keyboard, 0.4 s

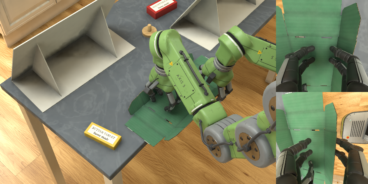R 200 973 785, -17 97 15, 72 23 -66, 58, tips 19 -36 146, 18 38 146, -18 38 146, -18 -36 146. L 57 992 760, 0 100 0, -74 0 68, 39, tips 19 28 147, 18 -27 146, -18 -28 146, -18 28 146. Base. Camera 1008, -2 78 63, 100 3 0

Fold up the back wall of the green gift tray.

R> a20 r10 w19 k4 l4 x15 index 0 -1 1 middle 0 -1 1 L> z3 index 0 -1 1
